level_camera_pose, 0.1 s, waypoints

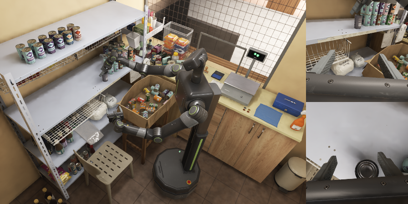R -372 1229 1590, -57 82 -1, -2 0 100, 85. L -215 1271 1183, -31 14 94, 95 0 31, 90. Camera 2436, 5 70 71, 100 -7 0
R407807647443582499498500600085 L446818546469514594595500531090

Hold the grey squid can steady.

R407807647443582499499500600085 L446818546469514594595499531090
